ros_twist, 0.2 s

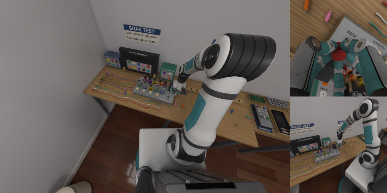R 493 -88 176, 0 0 -100, 68 74 0, 19, tips 0 -17 146, 16 -5 147, 11 14 146, -10 15 146, -17 -5 146. Base. Camera 12 185 857, 55 -1 -84, -2 -100 0

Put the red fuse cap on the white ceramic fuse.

twist: {linear: {x: 0.086, y: 0.099, z: 0.033}, angular: {x: -0.01, y: -0.03, z: 0.13}}
gripper: {position: 0.004}
thumb: {thumb_x: 0.000, thumb_y: 0.000, thumb_z: 0.000}
index: {index_x: 0.000, index_y: 0.000, index_z: 0.000}
middle: {middle_x: 0.000, middle_y: 0.000, middle_z: 0.000}
ring: {ring_x: 0.000, ring_y: 0.000, ring_z: 0.000}
little: {little_x: 0.000, little_y: 0.000, little_z: 0.000}
cmd_vel: {linear: {x: 0.000, y: 0.000}, angular: {z: 0.00}}
